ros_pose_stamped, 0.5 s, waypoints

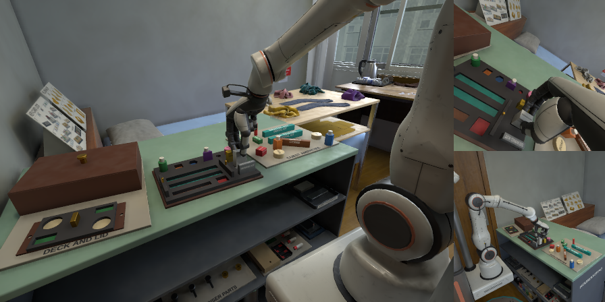R 549 36 79, -10 6 -99, 99 -5 -10, 21, tips 21 44 176, 34 85 178, 9 86 178, -15 61 79, -31 59 73. Base. Camera -72 372 419, 81 -38 -44, -44 -90 -5
pose: {position: {x: 0.5485, y: 0.0360, z: 0.0790}, orientation: {x: -0.724, y: -0.687, z: 0.016, w: 0.055}}
gripper: {position: 0.0209}
thumb: {thumb_x: 0.0209, thumb_y: 0.0437, thumb_z: 0.1764}
index: {index_x: 0.0339, index_y: 0.0854, index_z: 0.1780}
middle: {middle_x: 0.0090, middle_y: 0.0865, middle_z: 0.1780}
ring: {ring_x: -0.0146, ring_y: 0.0610, ring_z: 0.0793}
little: {little_x: -0.0312, little_y: 0.0594, little_z: 0.0725}
base: {forward: 0.0000, left: 0.0000, turn_left: 0.000}

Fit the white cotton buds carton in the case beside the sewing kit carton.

pose: {position: {x: 0.5432, y: 0.0386, z: 0.0730}, orientation: {x: -0.726, y: -0.688, z: 0.003, w: 0.001}}
gripper: {position: 0.0059}
thumb: {thumb_x: 0.0220, thumb_y: 0.0548, thumb_z: 0.1737}
index: {index_x: 0.0328, index_y: 0.0794, index_z: 0.1762}
middle: {middle_x: 0.0087, middle_y: 0.0811, middle_z: 0.1760}
ring: {ring_x: -0.0150, ring_y: 0.0615, ring_z: 0.0789}
little: {little_x: -0.0303, little_y: 0.0589, little_z: 0.0729}
base: {forward: -0.0003, left: 0.0004, turn_left: 0.000}
